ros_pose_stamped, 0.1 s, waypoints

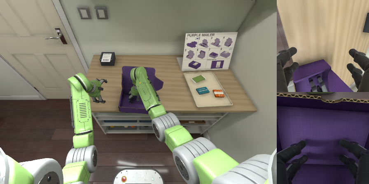R 585 4 32, 1 2 -100, 0 100 2, 70, tips 18 -43 147, 18 43 147, -18 43 147, -18 -43 147. L 578 231 138, 49 -10 -86, 87 -5 50, 110, tips 18 63 147, 18 -63 146, -18 -63 146, -18 64 146. Base. Head 0 53. Camera 106 1 759, 60 0 -80, 0 -100 0
right_pose: {position: {x: 0.5848, y: 0.0039, z: 0.0324}, orientation: {x: -0.002, y: 1.000, z: 0.009, w: 0.005}}
right_gripper: {position: 0.0699}
right_thumb: {thumb_x: 0.0180, thumb_y: -0.0429, thumb_z: 0.1469}
right_index: {index_x: 0.0184, index_y: 0.0430, index_z: 0.1467}
right_middle: {middle_x: -0.0184, middle_y: 0.0431, middle_z: 0.1467}
right_ring: {ring_x: -0.0184, ring_y: -0.0428, ring_z: 0.1468}
left_pose: {position: {x: 0.5781, y: 0.2309, z: 0.1382}, orientation: {x: 0.709, y: 0.655, z: 0.151, w: 0.211}}
left_gripper: {position: 0.1100}
left_thumb: {thumb_x: 0.0180, thumb_y: 0.0629, thumb_z: 0.1467}
left_index: {index_x: 0.0184, index_y: -0.0630, index_z: 0.1465}
left_middle: {middle_x: -0.0184, middle_y: -0.0630, middle_z: 0.1464}
left_ring: {ring_x: -0.0184, ring_y: 0.0638, ring_z: 0.1465}
base: {forward: 0.0000, left: 0.0000, turn_left: 0.000}
head: {pan: 0.001, tilt: 0.923}

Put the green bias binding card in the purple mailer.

right_pose: {position: {x: 0.5860, y: 0.0045, z: 0.0319}, orientation: {x: -0.001, y: 1.000, z: 0.009, w: 0.005}}
right_thumb: {thumb_x: 0.0180, thumb_y: -0.0427, thumb_z: 0.1469}
right_index: {index_x: 0.0184, index_y: 0.0425, index_z: 0.1467}
right_middle: {middle_x: -0.0184, middle_y: 0.0434, middle_z: 0.1467}
right_ring: {ring_x: -0.0184, ring_y: -0.0423, ring_z: 0.1465}
left_pose: {position: {x: 0.5794, y: 0.2307, z: 0.1373}, orientation: {x: 0.712, y: 0.654, z: 0.145, w: 0.210}}
left_gripper: {position: 0.1105}
left_thumb: {thumb_x: 0.0180, thumb_y: 0.0635, thumb_z: 0.1459}
left_index: {index_x: 0.0184, index_y: -0.0624, index_z: 0.1468}
left_middle: {middle_x: -0.0184, middle_y: -0.0624, middle_z: 0.1468}
left_ring: {ring_x: -0.0184, ring_y: 0.0634, ring_z: 0.1461}
base: {forward: 0.0078, left: -0.0035, turn_left: 0.000}
head: {pan: -0.003, tilt: 0.923}
